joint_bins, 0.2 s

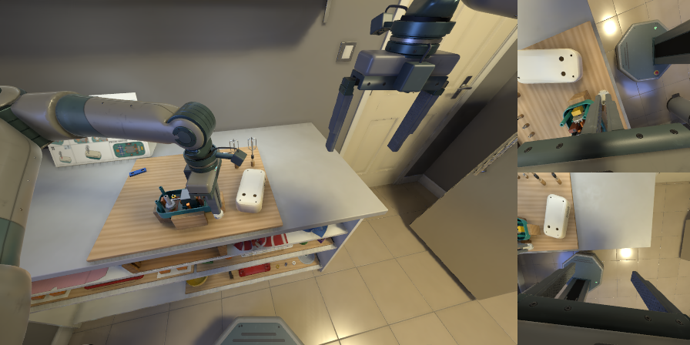R joints 126 47 -92 118 -56 100 -107, 451 -225 1193, 0 0 -100, 0 -100 0, 128. L joints 100 35 -92 132 99 -87 6, 433 122 989, 0 0 -100, -100 1 0, 10. Torso joints 676. Base. Camera 138 -1 1406, 73 0 -69, 0 -100 0

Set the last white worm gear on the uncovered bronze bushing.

128 128 128 128 128 128 128 255 137 141 136 121 143 118 110 0 128 128 128 128
